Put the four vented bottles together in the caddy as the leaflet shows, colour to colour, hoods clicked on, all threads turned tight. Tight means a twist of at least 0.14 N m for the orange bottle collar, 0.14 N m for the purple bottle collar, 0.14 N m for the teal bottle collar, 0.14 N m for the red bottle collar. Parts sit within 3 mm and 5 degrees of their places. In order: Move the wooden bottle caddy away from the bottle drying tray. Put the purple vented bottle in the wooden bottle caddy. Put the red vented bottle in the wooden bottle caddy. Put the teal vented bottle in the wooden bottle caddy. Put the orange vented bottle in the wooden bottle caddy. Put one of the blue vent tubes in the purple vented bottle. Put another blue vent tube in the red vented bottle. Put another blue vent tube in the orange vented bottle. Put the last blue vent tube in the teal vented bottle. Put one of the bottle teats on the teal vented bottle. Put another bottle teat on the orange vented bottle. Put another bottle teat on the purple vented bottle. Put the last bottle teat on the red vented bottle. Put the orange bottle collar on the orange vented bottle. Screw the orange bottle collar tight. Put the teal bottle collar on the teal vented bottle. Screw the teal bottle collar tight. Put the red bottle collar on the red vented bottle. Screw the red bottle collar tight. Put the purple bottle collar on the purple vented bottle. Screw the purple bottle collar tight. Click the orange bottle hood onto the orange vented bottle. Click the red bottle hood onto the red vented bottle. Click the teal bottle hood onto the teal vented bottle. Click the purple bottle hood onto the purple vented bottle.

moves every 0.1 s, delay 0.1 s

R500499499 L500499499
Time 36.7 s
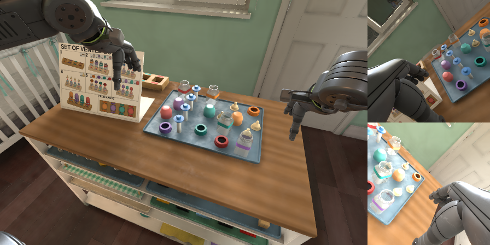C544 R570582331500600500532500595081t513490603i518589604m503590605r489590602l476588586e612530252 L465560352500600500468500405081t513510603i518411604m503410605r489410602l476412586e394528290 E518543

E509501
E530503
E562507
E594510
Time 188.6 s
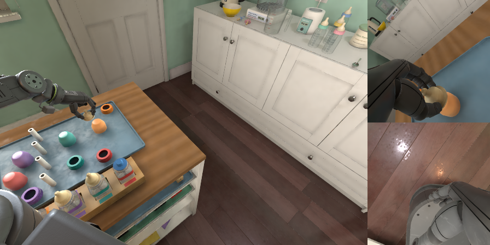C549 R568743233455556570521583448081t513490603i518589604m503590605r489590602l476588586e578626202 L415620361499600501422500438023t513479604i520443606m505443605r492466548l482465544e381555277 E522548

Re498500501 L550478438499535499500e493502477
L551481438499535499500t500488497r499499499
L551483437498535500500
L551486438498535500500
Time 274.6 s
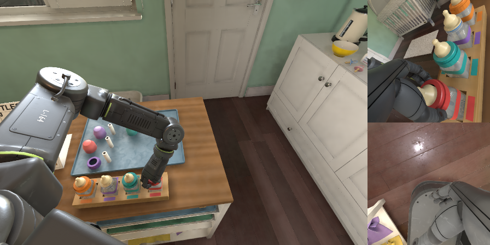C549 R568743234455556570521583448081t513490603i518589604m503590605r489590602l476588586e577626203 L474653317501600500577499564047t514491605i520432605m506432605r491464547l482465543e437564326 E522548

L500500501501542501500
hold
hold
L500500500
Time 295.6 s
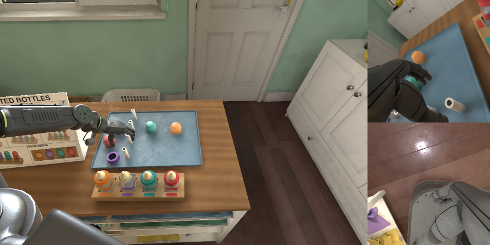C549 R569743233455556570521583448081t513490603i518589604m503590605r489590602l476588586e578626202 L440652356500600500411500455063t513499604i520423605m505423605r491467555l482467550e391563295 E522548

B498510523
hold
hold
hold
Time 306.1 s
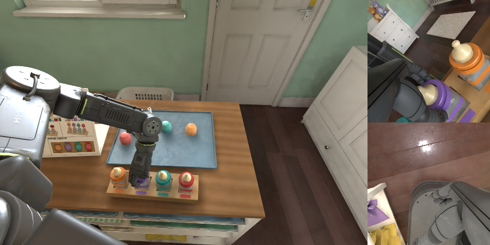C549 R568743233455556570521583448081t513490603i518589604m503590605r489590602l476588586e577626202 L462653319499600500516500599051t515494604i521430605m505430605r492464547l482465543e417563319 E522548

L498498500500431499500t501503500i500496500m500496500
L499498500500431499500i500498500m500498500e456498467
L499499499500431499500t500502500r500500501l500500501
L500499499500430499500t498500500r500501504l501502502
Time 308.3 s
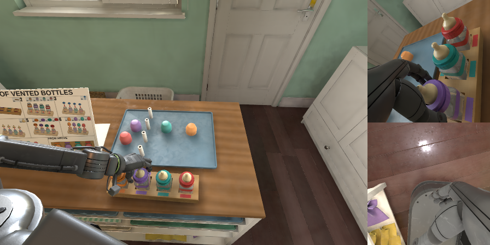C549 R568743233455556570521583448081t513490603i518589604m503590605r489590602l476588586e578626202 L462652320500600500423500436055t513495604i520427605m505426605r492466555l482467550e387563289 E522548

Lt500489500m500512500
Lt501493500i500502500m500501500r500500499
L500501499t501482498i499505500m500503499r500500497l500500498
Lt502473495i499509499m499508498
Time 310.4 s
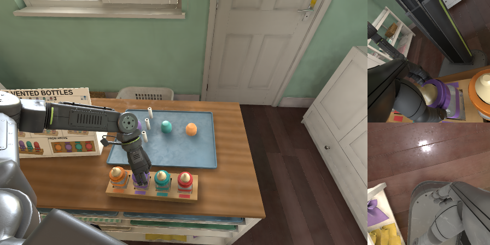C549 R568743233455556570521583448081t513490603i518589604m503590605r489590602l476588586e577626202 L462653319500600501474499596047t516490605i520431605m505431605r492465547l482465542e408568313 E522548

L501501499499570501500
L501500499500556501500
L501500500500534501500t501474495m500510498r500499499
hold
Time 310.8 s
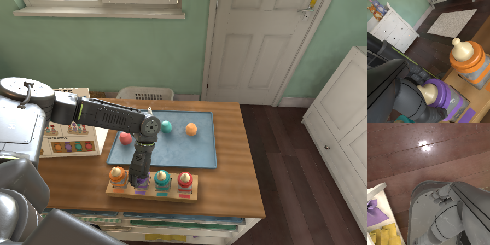C549 R568743233455556570521583448081t513490603i518589604m503590605r489590602l476588586e577626202 L462653319500600500544499590047t516490605i520430605m505431605r492465547l482465542e420566320 E522548

Lt501473494
hold
hold
L500499499t500482497i499509499m500508498
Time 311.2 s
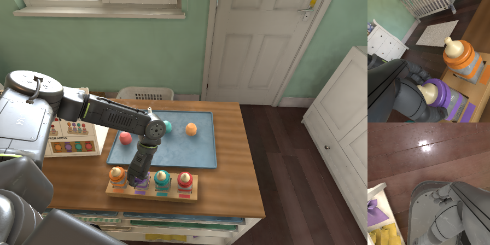C549 R568743233455556570521583448081t513490603i518589604m503590605r489590602l476588586e577626202 L462653320500600500551500586046t517489605i520430606m505430605r492464547l482465542e421565321 E522548

L500499499500497500500t500495500i500503500m500503500e502493502
L500499499500476500500t500501500i500499500m500499500e497489500
L500499499499453500500t500502500
L500499499499435500500t500502500i500498500m500498500
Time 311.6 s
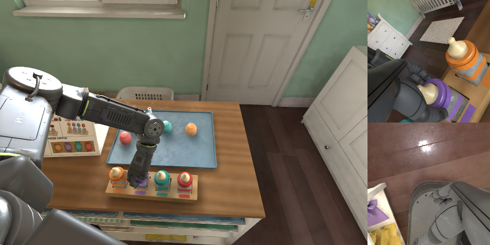C549 R568743233455556570521583448081t513490603i518589604m503590605r489590602l476588586e577626202 L462653319500600500530500595050t517492605i521428606m505429606r492464547l482465542e419563320 E522548

L499499499499428500500t500502500i500498500m500498500
L499499500500426500500t501503500i500497500m500497500
L499499500500425500500e453498463
L499499500500425500500i500501500
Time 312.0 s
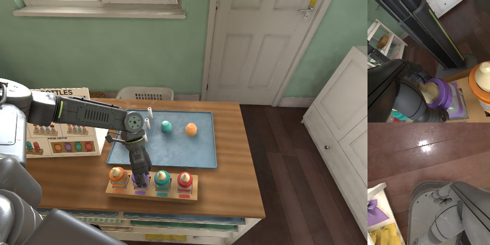C549 R568743233455556570521583448081t513490603i518589604m503590605r489590602l476588586e577626202 L462653319499600500449500586056t517495605i521425606m505427606r492464547l482465542e405564310 E522548

L499499500500425499500
L499499499501430499500
L499499499501435499500
L500498499501443499500t498501500r500500501l500501501
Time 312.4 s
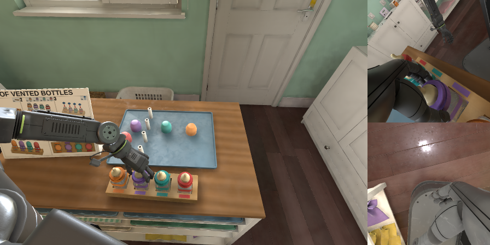C549 R568743233455556570521583448081t513490603i518589604m503590605r489590602l476588586e577626203 L462654320498600500402498521056t518496605i521427606m505426606r492464547l482465542e392562298 E522548

L502497498501452498500t497500500r500502505l500501503e484500475
L503497498501459498500t496500500i499500500m501500500r500501504l500502505
L503498498501463498500t497499500r500502504l500501504
L502497499501467498500r500501504l500500502
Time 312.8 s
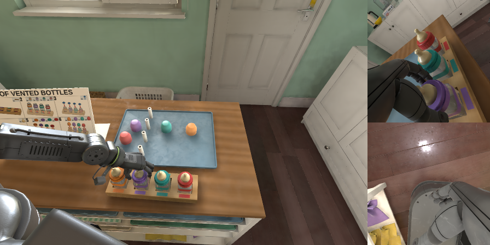C549 R568743233455556570521583448081t513490603i518589604m503590605r489590602l476588586e578626202 L462653320498600499405498469056t514496605i520427606m505426606r492466551l482467547e388562291 E522548

L502498499501478498500r500501504l500500501
L501498500501488499500r500500503l500500501
Ll501501503
hold
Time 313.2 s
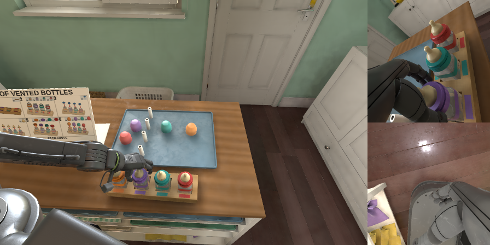C549 R568743234455556570521583448081t513490603i518589604m503590605r489590602l476588586e578626202 L462652320500600500413499451056t513495605i520427606m506426606r492466555l482467548e387562290 E522548

Ll500500501
hold
L499499499
L498499499l500500501
hold
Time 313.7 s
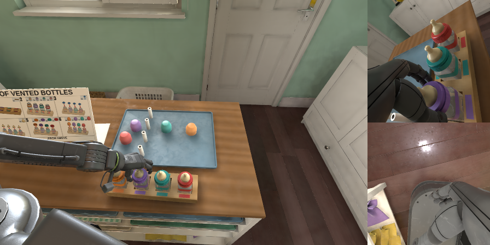C549 R568743233455556570521583448081t513490603i518589604m503590605r489590602l476588586e578626202 L462652320500600500413499451056t513495605i520427606m506426606r492466555l482467550e387562289 E522548

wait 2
Lm500501500
Lt499494500i500506500m500507500
Lt499488500i500511500m500512500
Li500511500m500511500
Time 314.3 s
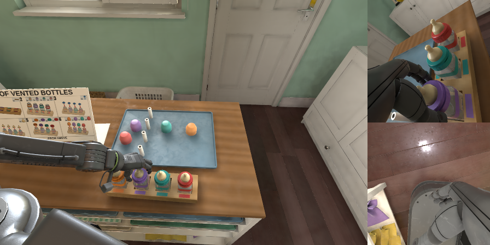C549 R568743233455556570521583448081t513490603i518589604m503590605r489590602l476588586e578626202 L461652320500600500413499451051t513493605i520430606m506430606r492466555l482467550e387562289 E522548

Lt500494500i500500499m500502499l501500499
L499500499t502484498i499503499m499505498r500500498l501500498
L499501499t503474496i499507499m499509497
L500502499i499510499m500511497r500500497l500500498
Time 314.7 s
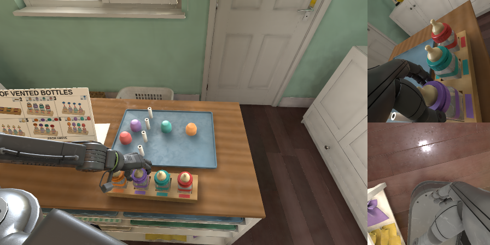C549 R568743233455556570521583448081t513490603i518589604m503590605r489590602l476588586e578626202 L461652320500600500413500451048t513491605i520431605m505430606r492466554l482467549e386562289 E522548

Lt502475495i499514498m500515496l500500498
L500502500r500500498
L500502500r500500498l501500498
Li499512499m500514497r500500498
L500501500500501500500
L499501500499513500500t501474495r500500498l500500498
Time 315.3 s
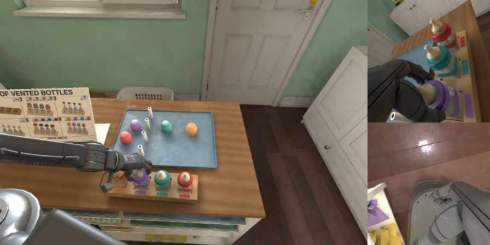C549 R568743234455556570521583448081t513490603i518589604m503590605r489590602l476588586e578626202 L462653320500600500413500451047t513491604i520432605m505431605r492467550l483467546e387562290 E522548

L495503504498526502500
L496503502493538502500
L500500499497558499500
L502500498501571496500t499476495i498514498r499499499l500499499
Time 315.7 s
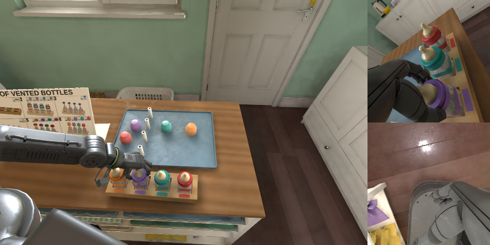C549 R568743234455555570521583448081t513490603i518589604m503590605r489590602l476588586e577626203 L460653320496600496402495479047t515489604i520430605m506430605r492467549l482467544e389562294 E522548

L502501499502575494500
L502502499501571495500
L502502499500567498500
L502501500499565499500r500499499l500499499
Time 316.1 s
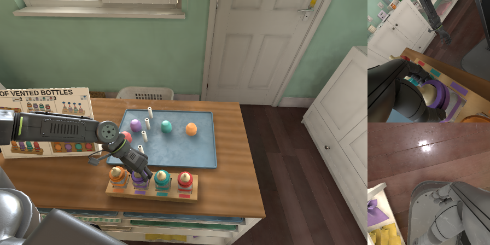C549 R568743234455556570521583448081t513490603i518589604m503590605r489590602l476588586e578626202 L461653320499600500419499558047t514490604i520431605m505431605r491466548l482466543e398565303 E522548

L501501500499564500500
L501501500499564500500
L501501500500565500500
L501501499500565501500
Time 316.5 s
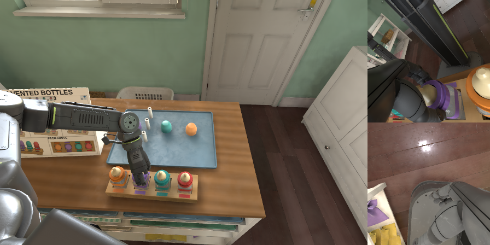C549 R568743233455556570521583448081t513490603i518589604m503590605r489590602l476588586e578626202 L461653319501600500480500598047t514491604i520432605m505432605r492465547l482465543e409568313 E522548

L501501499500564501500
L501501500500550501500t499474495i499512499m500513498r500499500
L500501500
hold
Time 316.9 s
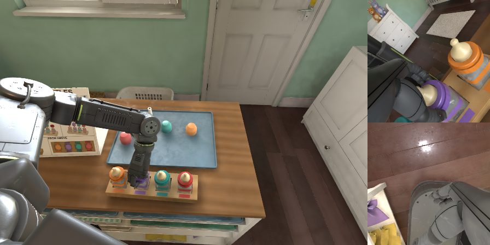C549 R568743233455556570521583448081t513490603i518589604m503590605r489590602l476588586e578626202 L461653319500600500544500590047t514491604i520432605m506431605r492465547l482465543e419566320 E522548

hold
L500501500500502500500
hold
hold
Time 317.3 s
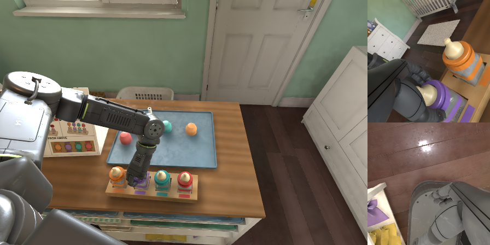C549 R568743233455556570521583448081t513490603i518589604m503590605r489590602l476588586e578626202 L461653320500600500549500587047t513491604i520432605m506431605r492464547l482465543e420565320 E522548

L500499499500500500500t499483498i499508499m500509498
L500499499500496500500t500496500i500502500m500502500e502493502
L500499499500478500500t500501500i500499500m500499500e497489500
L501500499500458500500t500501500i500498500m500499500
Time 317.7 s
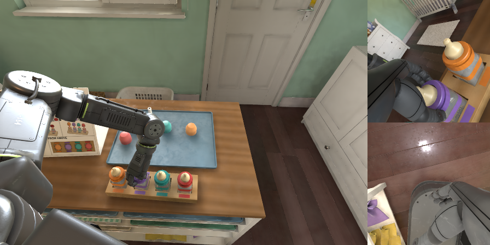C549 R568743233455556570521583448081t513490603i518589604m503590605r489590602l476588586e578626202 L461653319500600500547500588049t513492604i520431605m506430606r492464547l482465543e420564320 E522548

L500499500500443500500t500501500i500498500m500498500
L499499500500436500500t500502500i500498500m500498500
L499499500500434500500t501504500i500496500m500497500
L499499500500433500500i500497500e459498469
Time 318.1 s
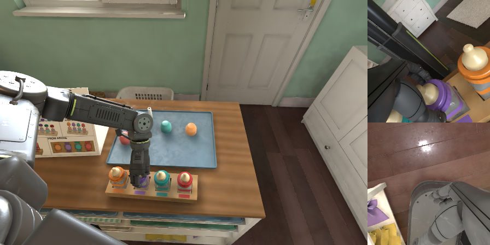C549 R568743233455556570521583448081t513490603i518589604m503590605r489590602l476588586e578626202 L461653319500600500485500599053t513494604i520428605m506428606r492464547l482465543e409564314 E522548

L499499499500433499500t500502500i500499500r500500502l500501503
L500499499500433499500t499500500r500501503
L499499499500433499500t499499500r500502506l500502505
L499499499500434499500l500501503
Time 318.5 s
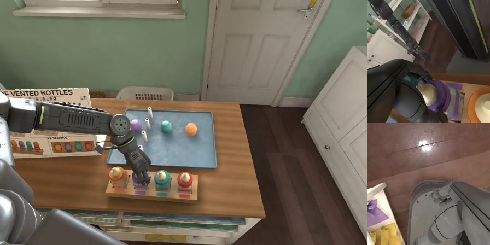C549 R568743233455556570521583448081t513490603i518589604m503590605r489590602l476588586e578626202 L461653319499600500420499560058t513496604i520426605m506426606r492465549l482466545e396563302 E522548

L500498499500442499500t500499500r500500503l500500502
L500498499501451499500t500499500r500500502l501500501
L501498499501458499500r500500502l501500501
L501498498501461499500l500500501
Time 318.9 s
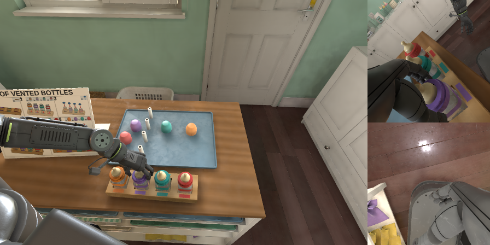C549 R568743234455556570521583448081t513490603i518589604m503590605r489590602l476588586e578626202 L461653320498600500400498499057t513495604i520426605m506426606r492466554l482467548e389561294 E522548

L502498498500464499500l500500501
L502498497500465499500r500500501l500500501
L502498499501466499500
L502498500502472498500
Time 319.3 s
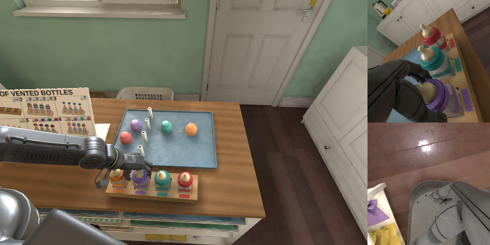C549 R568743233455556570521583448081t513490603i518589604m503590605r489590602l476588586e578626202 L461653319498600498409498458056t513495604i520426605m506426606r492466555l482467549e387562290 E522548

L502498501502483498500
L501498501501492499500
hold
hold
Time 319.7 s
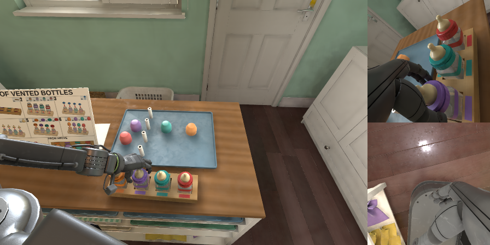C549 R568743234455556570521583448081t513490603i518589604m503590605r489590602l476588586e578626202 L461653320500600500419500441056t513495604i520426605m506426606r492466556l482467549e387562290 E522548

hold
Lt500496500i500504500m500503500
Lt500490500i500509500m500509500
Lt500488500i500512500m500512500
Lt500494500i499502500m499502499
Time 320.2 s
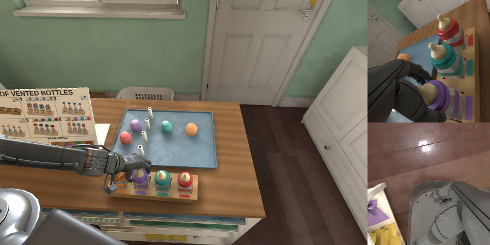C549 R568743233455556570521583448081t513490603i518589604m503590605r489590602l476588586e578626202 L461653320500600500419500441049t513492604i521431605m506431606r492466556l482467549e387562290 E522548

L500501499t501484498i499505499m499504498r500500498l500500499
L500503499t502474496i498509499m499508497l501500498
L500504499i499511499r500500497
L500504499t502474495i499514499m500512498l501500498
